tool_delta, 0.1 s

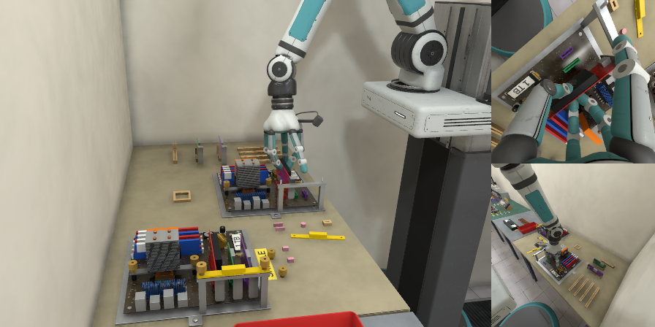R 109 441 1082, 4 97 -23, -99 0 -16, 10, tips 0 -14 146, 92 -30 144, 7 10 146, -7 10 145, -89 -29 145. Base. Camera 1332, 0 38 93, 100 -1 0

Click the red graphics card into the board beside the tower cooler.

R502502503500501500514t500535470i500500500m490470477r510471477l500500500
